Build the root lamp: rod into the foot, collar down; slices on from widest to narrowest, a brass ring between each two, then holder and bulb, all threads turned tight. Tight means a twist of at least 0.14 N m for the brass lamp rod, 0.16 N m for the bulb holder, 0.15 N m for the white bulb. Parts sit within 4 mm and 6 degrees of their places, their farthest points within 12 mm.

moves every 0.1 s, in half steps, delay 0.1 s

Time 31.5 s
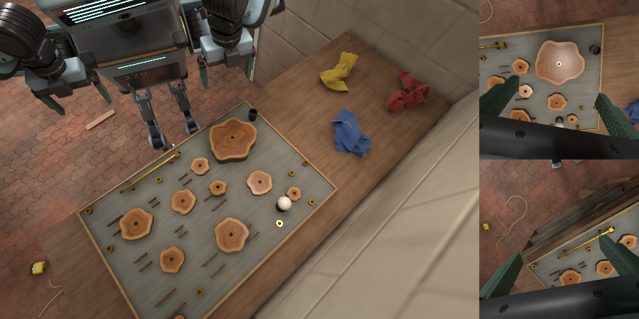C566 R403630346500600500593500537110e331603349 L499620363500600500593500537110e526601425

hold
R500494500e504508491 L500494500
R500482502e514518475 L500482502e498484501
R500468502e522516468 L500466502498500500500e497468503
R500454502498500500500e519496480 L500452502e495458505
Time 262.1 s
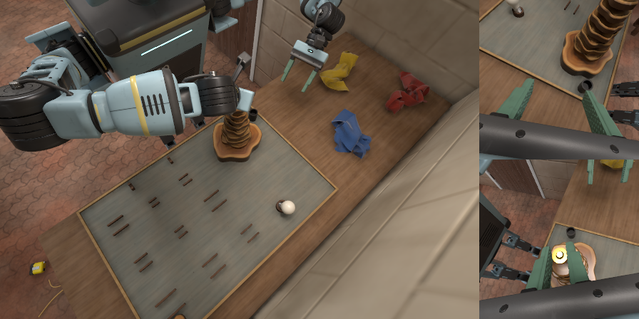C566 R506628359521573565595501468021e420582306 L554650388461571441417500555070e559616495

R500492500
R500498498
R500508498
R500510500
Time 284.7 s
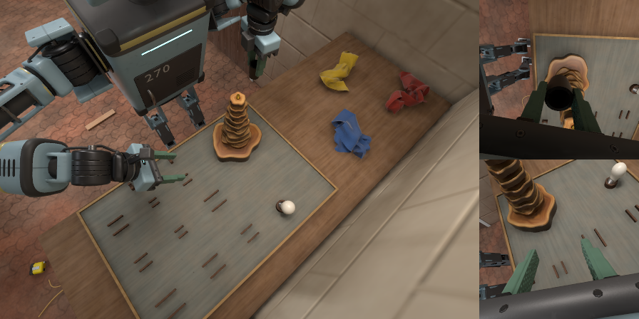C566 R465650312563571532545500411061e353610299 L518621378500600500550500414034e559583442

L451464429
L448492424498498500500
L451512429498496500500
L462520444
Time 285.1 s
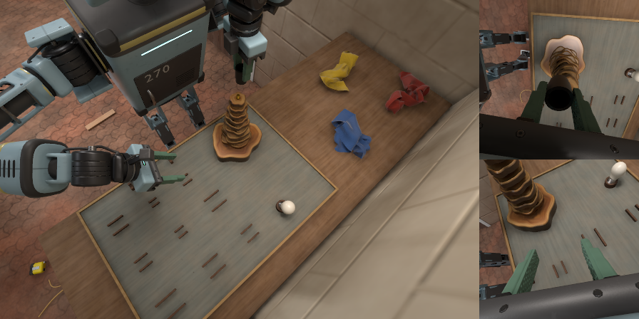C566 R465650311563571532545500411061e353610299 L507615363500600500552500415034e549573428

L473518459
L485510478
hold
hold
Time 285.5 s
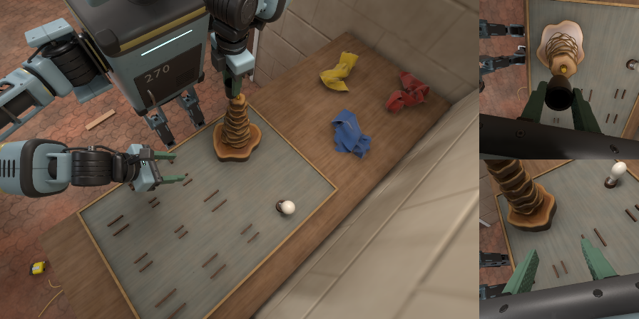C566 R465650311563571532545500411061e353610299 L502618355500600500553500415034e544573418

hold
L517506506
L532512512
L526516512
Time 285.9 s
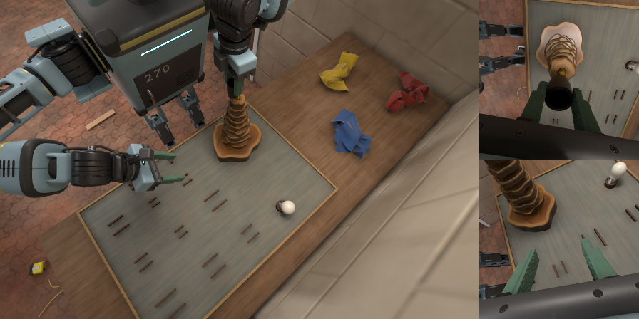C566 R465650311563571532545500411061e353610299 L504618356500600500553500415034e545574419

L511516505
L500516500
L498514500
L500508500
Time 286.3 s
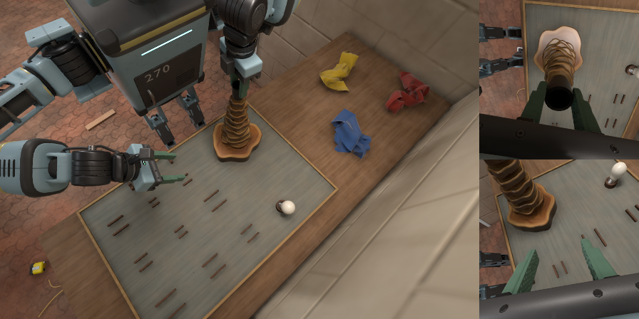C566 R465650311563571532545500411061e353610299 L507622357500600500553500415034e548576421

hold
hold
hold
L500506500500524500500
L500506500500552500500
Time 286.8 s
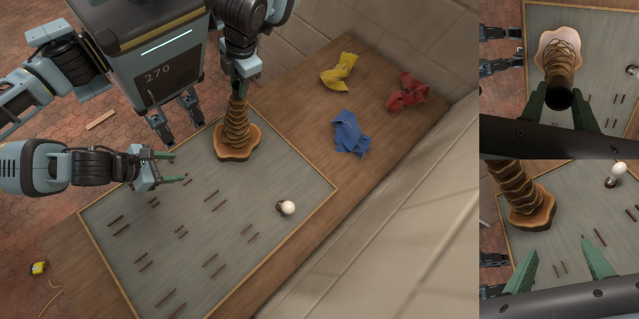C566 R465650311563571532545500411061e353610299 L507622357500600500551500414034e548576421

L500506500500580500500
L500506500500602500500
L500506500500612500500
L500506500500616500500e509528488
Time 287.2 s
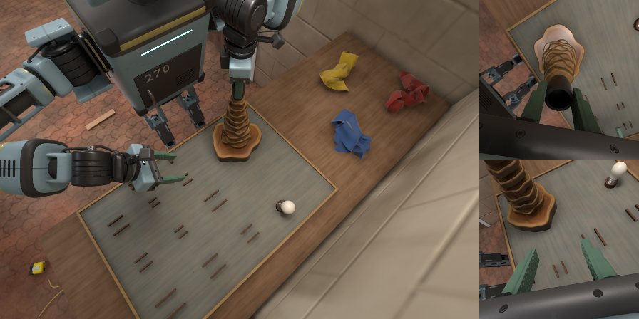C566 R465650311563571532545500411061e353610299 L507622357500600500489500401034e550581419

L500506500500616500500
L500506500500614500500
L500506500500614500500
L500506500500616500500
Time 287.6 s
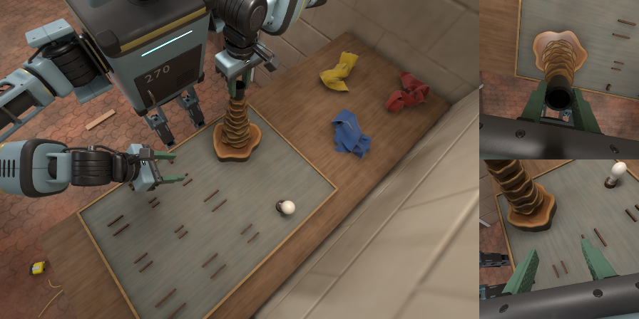C566 R465650311563571532545500411061e353610299 L507622357500600500417500444034e551587416

L500506500500616500500
L500506500500614500500e504524491
L500506500500614500500
L500506500500614500500
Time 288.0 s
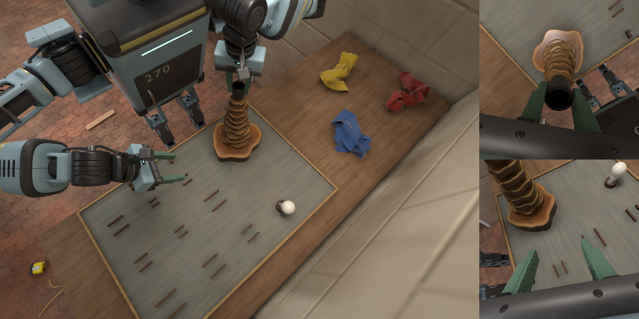C566 R465650311563571532545500411061e353610299 L507622357500600500404500526034e552592413

L500506500500614500500
L500504500500616500500
L502504500500616500500
L502504500500614500500
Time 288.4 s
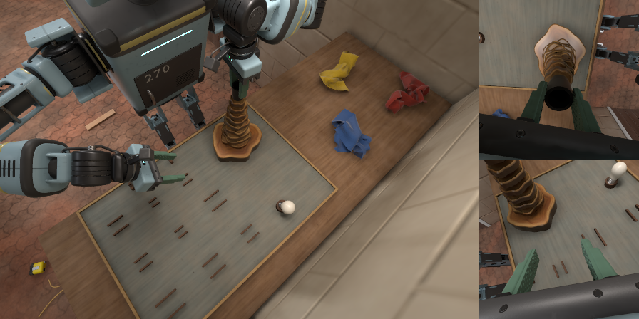C566 R465650311563571532545500411061e353610299 L507622357500600500458500591034e552598411

L500504500500610500500e500506498
L500504500500606500500e501494504
L502504500500604500500
L502504500500604500500e502506500
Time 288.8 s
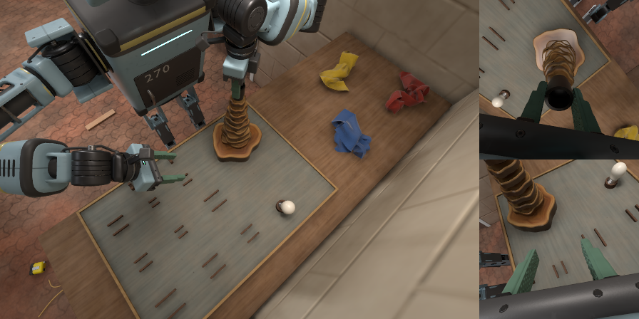C566 R465650311563571532545500411061e353610299 L506622357500600500537500593034e552600410

L502504500500608500500e503498505
L502504500500612500500
L502504500500610500500e501498502
L502504500500608500500e501494504
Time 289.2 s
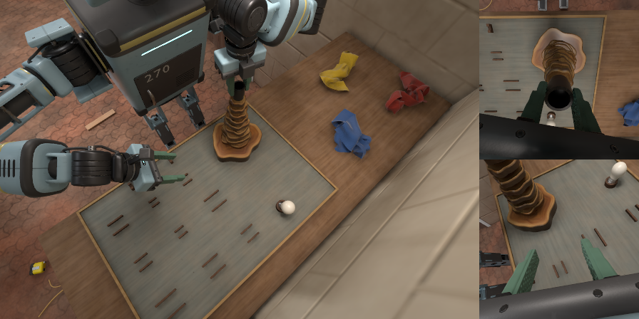C566 R465650311563571532545500411061e353610299 L507622357500600500593500536034e552601409

L502504500500608500500
L502504500500610500500
L502504500500590500500e499514494
L500504500500548500500
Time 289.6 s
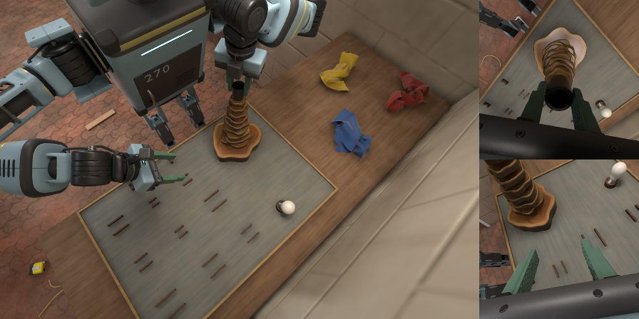C566 R465650311563571532545500411061e353610299 L507622357500600500591500458034e552602409

hold
hold
L500504500500476500510e504484511
L500504500500448500500
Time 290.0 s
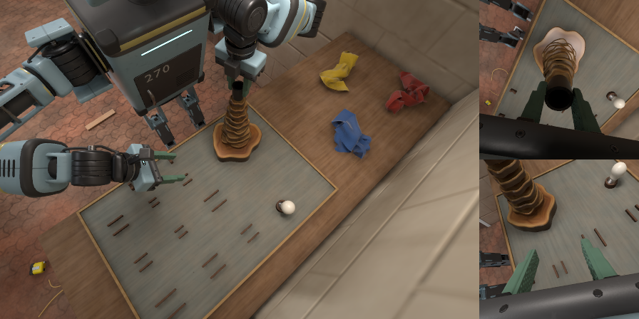C566 R465650311563571532545500411061e353610299 L507622357500600500586500449034e552602408

L502504500500420500500
L500500500500400500500
L498498500500392500500e499474512
L500498500500392500500
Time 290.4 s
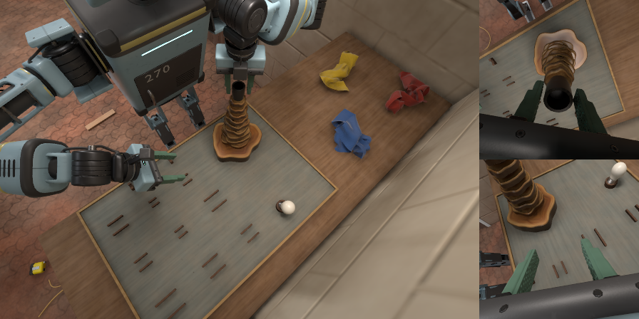C566 R465650311563571532545500411061e353610299 L507623357500600500599499511044e552598411

L500498500500392500500
L500500500500390500500e499474514
L500498498500390500500
L500498500500390500500
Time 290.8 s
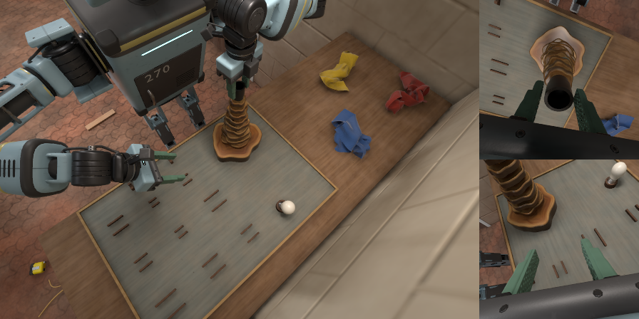C566 R465650311563571532545500411061e353610299 L507623357501600500558499581044e552592413

L500500500500390500500
L500500500500390500500e496470518
L500500500500392500500
L498500500498392500500
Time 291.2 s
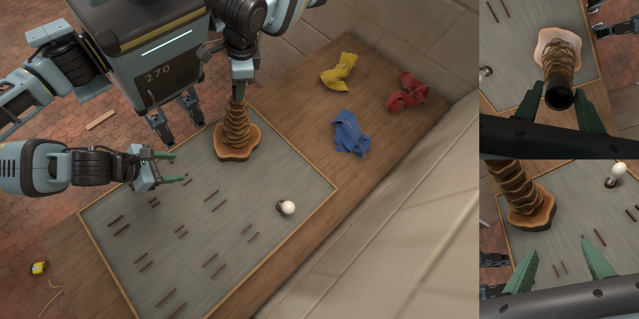C566 R465650311563571532545500411061e353610299 L507622357500600501479500598044e551587416

L500502500500390500500
L500498500500390500500e489468514
L500500500500390500500
L500500500500390500500
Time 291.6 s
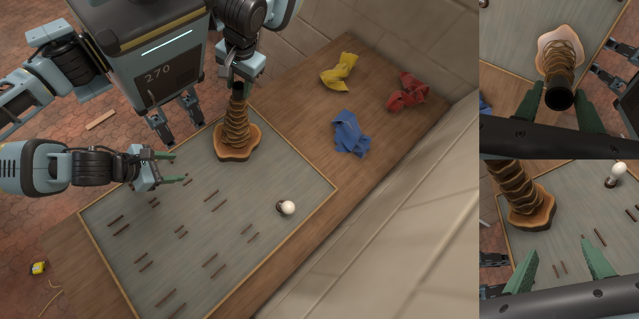C566 R465650311563571532545500411061e353610299 L507622357500600500413500550044e549581419

L500500500500392500500
L500500500500392500500e485468513
L500500500500390500500
L500500500500390498500
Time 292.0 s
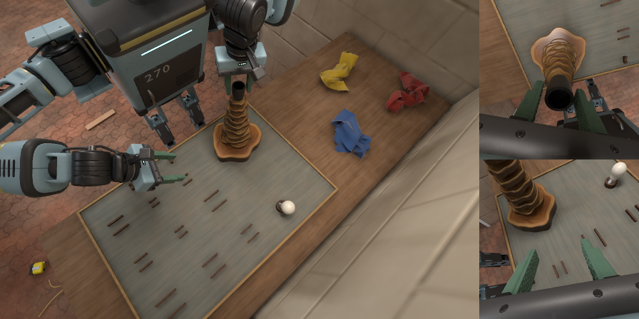C566 R465650311563571532545500411061e353610299 L507622357500600500405500469044e547574422

L500502500500392498500
L500500500500392500500e476466513
L498500500500390500500
L498498500500390500500
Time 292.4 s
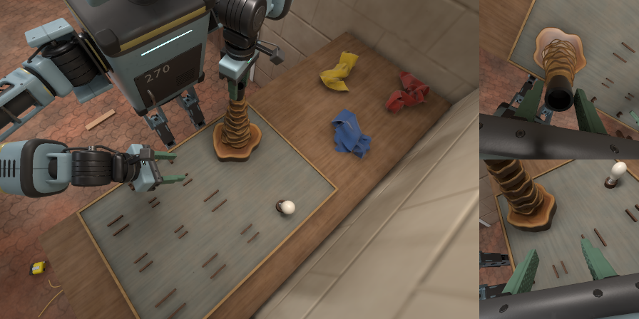C566 R465650311563571532545500411061e353610299 L507623357500600500459500409044e543567425

L500498500498392500500
L502502500500392498500
L500502500500390500500e463464510
L498500500500398500500
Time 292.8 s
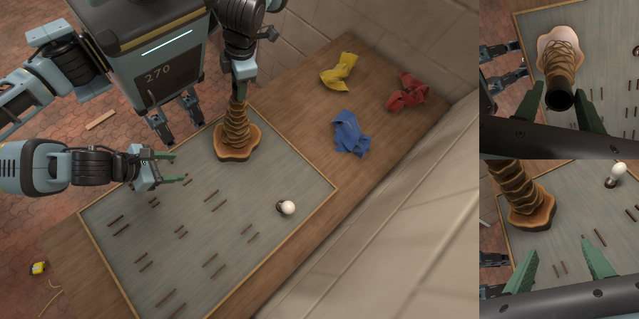C566 R465650311563571532545500411061e353610299 L507623357500600500540500408044e537560427

L500498500500438500500
L500500500500478500500
hold
hold
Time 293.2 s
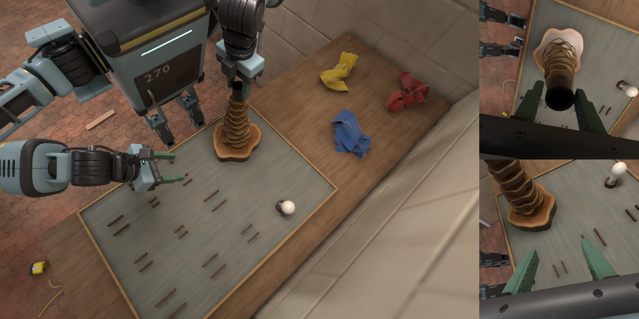C566 R465650311563571532545500411061e353610299 L507623357500600500572500431044e532556429

L500500500500526500460
L500500498500554500460
L502500499500582500460e544542486
L502500499500602500490
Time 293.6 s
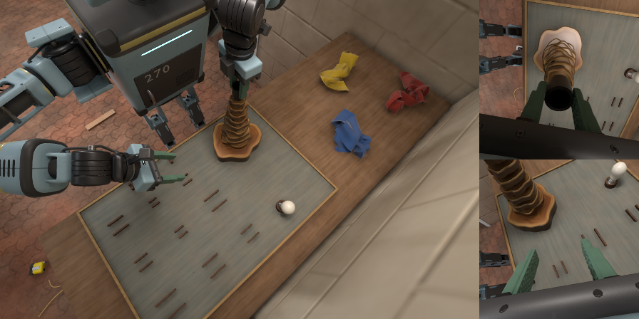C566 R465650311563571532545500411061e353610299 L507623357500600500550500414035e534558428

L502500499500610500490
L500500498500612500490
L502500499500612500500
L502500499500612502500
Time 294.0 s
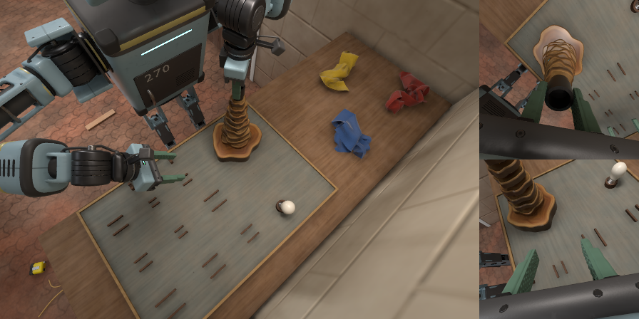C566 R465650311563571532545500411061e353610299 L507623357501600500469500405035e542567425

L500500498500606500500e517528490
L500502498500600500500e508516492
L500502498500604500500
L500502498500610500500e511522490
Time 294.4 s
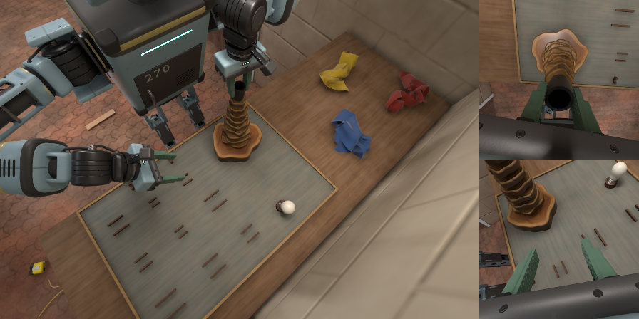C566 R465650312563571532545500411061e353610299 L507623357500600500410500456035e546573422

L500502498500612500500
L499502498500612500500
L499502498500614500500
L499502498500614500500e509526488
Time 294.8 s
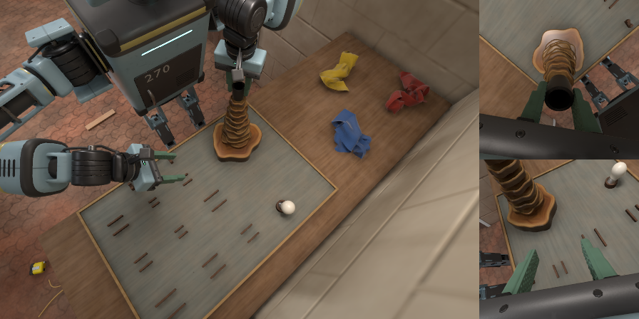C566 R465650311563571532545500411061e353610299 L507623357500600500408500539035e549580420

L499502498500612500500
L499502498500612500500
L499502498500614500500
L499502498500614500500e505526487
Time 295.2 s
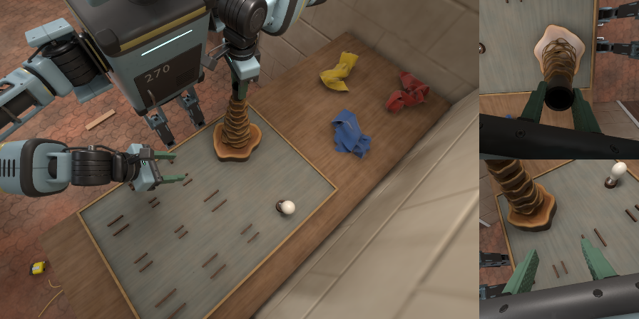C566 R465650311563571532545500411061e353610299 L507623357500600500470500595035e551586417

L498502500500614500500
L498502500500612500500
L498500500500614500500e503524488
L500500500500614500500
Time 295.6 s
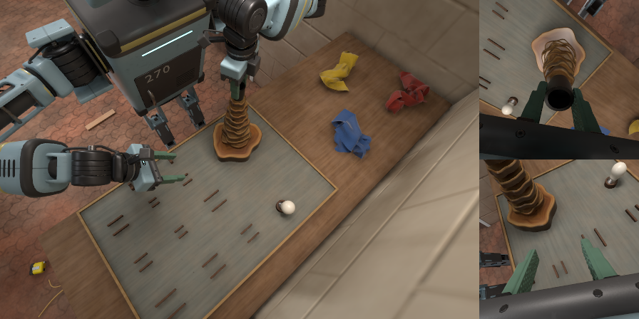C566 R465650311563571532545500411061e353610299 L507623357500600500553500585035e552592414

R500500500 L500500500500612500500
L500500500500612500500e500520490
L500500500500614500500
L500500500500612500500
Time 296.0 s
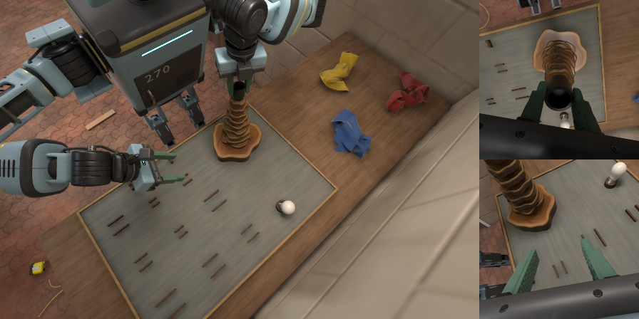C566 R465650311563571532545500411061e353610299 L507623357500600500599500515035e553597411

L500500500500580500500
L500500500500534500500
hold
hold
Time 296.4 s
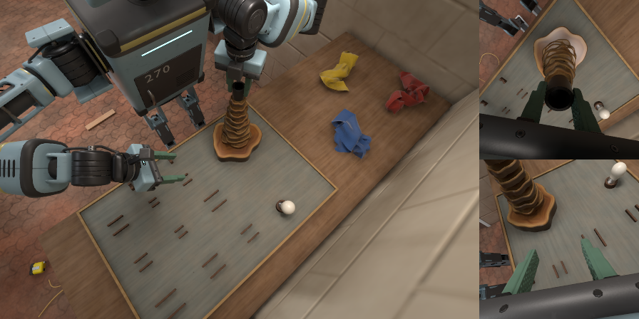C566 R465650311563571532545500411061e353610299 L507623357500600500595500469035e552601409

L502500500500474500510e501478513
L502500500500446500509
L500500500500420500500
L498502500500398500500
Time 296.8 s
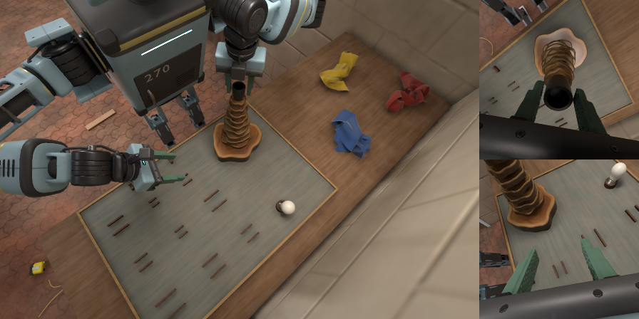C566 R465650311563571532545500411061e353610299 L507623357500600500600500496044e552598411

L498500500500388500500e499472514
L500498500500388500500
L500498500500388500500
L500500500500386500500
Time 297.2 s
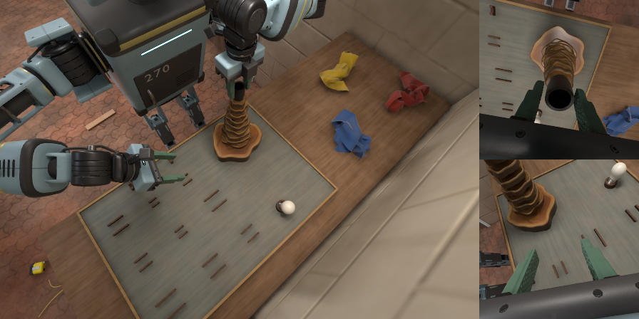C566 R465650311563571532545500411061e353610299 L507623357501600500570499572044e552592414

L500498500500386500500e496470516
L500498500500386500500
L500500500500388500500
L500498500498388500500e493470513
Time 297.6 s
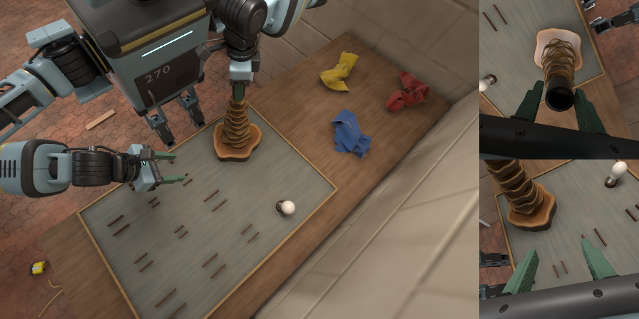C566 R465650311563571532545500411061e354610299 L507623357500600501490499600044e551587416

L500500500500386500500
L500500500500386500500
L500502500500388500500e491472514
L500498500500388500500
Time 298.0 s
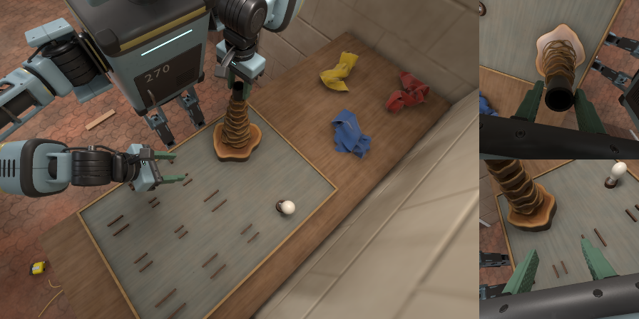C566 R465650311563571532545500411061e353610299 L507623357500600500418500557044e550581419

L500498500500386500500e486468515
L500500500500386500500
L500500500500386498500
L498500500500388498500e478464513
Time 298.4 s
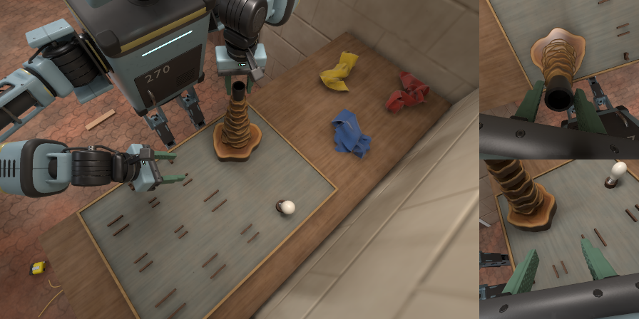C566 R465650311563571532545500411061e354610299 L507623357500600500403500474044e547574422

L498500500500388500500
L500500500500386500500
L500502500500386500500e474464514
L500500500500388500500
